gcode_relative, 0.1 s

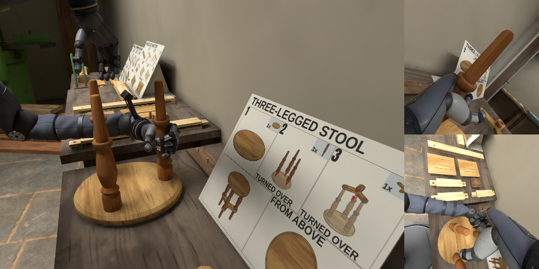R 391 135 320, -30 -23 -93, 74 56 -37, 72, tips 15 5 125, 21 91 126, 4 93 125, -12 94 122, -28 92 108. L 503 -35 149, -39 -91 -13, -90 41 -14, 5, tips 24 -10 124, 18 -30 83, 6 -31 76, -8 -25 78, -20 -38 104. Base. Camera 260 -635 437, 47 80 -37, 86 -51 -2

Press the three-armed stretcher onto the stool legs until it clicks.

T1 G91 G1 X1.5 Y-14.5 Z5.7 A1.7 B-1.3 C3.7 S65.1
T1 M100 (thumb) 0.0 2.6 -0.2
T1 M100 (index) 0.1 2.6 0.1
T1 M100 (middle) 0.0 2.3 0.0
T1 M100 (ring) 0.0 -2.3 0.2
T2 G91 G1 X0.0 Y0.0 Z0.0 A0.0 B0.0 C0.0 S4.7
